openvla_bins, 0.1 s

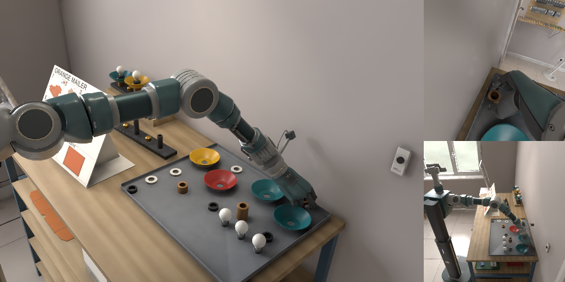R 281 181 1193, 29 63 72, 66 41 -63, 23, tips 16 30 123, 23 67 124, 5 70 125, -9 40 59, -21 40 53. Base. Camera 787, 3 -86 -52

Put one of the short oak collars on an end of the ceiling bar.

128 127 127 128 128 128 21 128 127 129 128 128 128 128 129 128 128 129 127 128 128 127 128 128 128
